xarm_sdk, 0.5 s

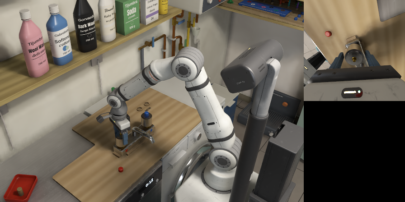R 510 137 103, -1 -1 -100, 96 -29 0, 68. Base. Camera -306 886 1147, 51 -61 -61, -77 -64 0
arm.set_servo_cartesian([509.7, 137.1, 103.3, -179.7, 0.4, 73.4])
arm.set_gripper_position(527)
base.move(0.0, 0.0, 0.0)

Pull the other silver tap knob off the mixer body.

arm.set_servo_cartesian([510.0, 137.6, 102.3, -179.7, 0.4, 73.2])
arm.set_gripper_position(332)
base.move(0.1, 0.0, 0.0)
